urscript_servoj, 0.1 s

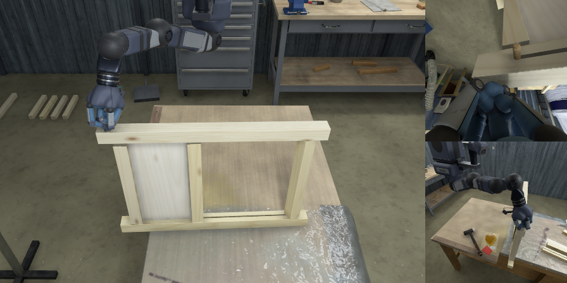R joints 26 108 4 -35 -83 -27, 633 -245 450, 45 -15 -88, 74 61 28, 0, tips 0 4 71, -12 3 66, 11 -19 105, 16 -2 90. Torso joints 679. Base. Camera 1403 131 1100, -76 -6 -64, -8 100 -1
servoj([0.4548, 1.8896, 0.0725, -0.6023, -1.4523, -0.4669])
rq_move(255)
set_thumb([0.000, 0.004, 0.071])
set_index([-0.012, 0.003, 0.066])
set_middle([0.011, -0.019, 0.105])
set_ring([0.016, -0.002, 0.090])
set_torso([0.679])
set_base([0.000, 0.000, 0.0000])

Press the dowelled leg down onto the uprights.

servoj([0.4376, 1.8914, 0.0772, -0.4596, -1.4759, -0.6117])
set_thumb([0.000, -0.009, 0.134])
set_index([0.007, 0.005, 0.028])
set_middle([0.008, 0.000, 0.024])
set_ring([-0.012, 0.004, 0.019])
set_base([0.000, 0.000, -0.0001])
